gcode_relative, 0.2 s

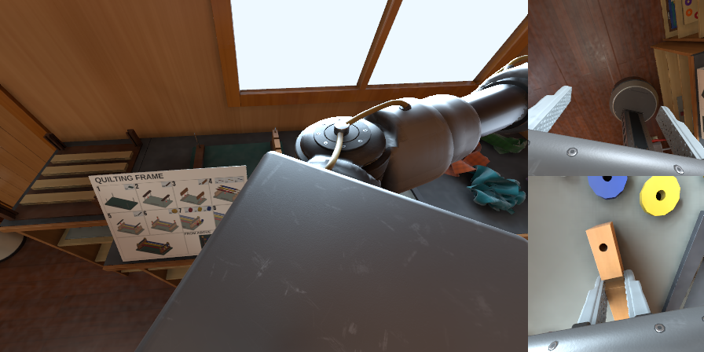R -79 -609 55, 0 0 -100, -76 65 0, 22. L 538 332 418, 0 0 -100, 0 -100 0, 110. Base. Head -64 53. Camera 82 -67 701, 26 -55 -80, -90 -44 0

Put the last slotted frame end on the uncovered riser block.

T1 G91 G1 X-0.2 Y-1.1 Z4.1 A0.0 B0.0 C0.0 S0.0
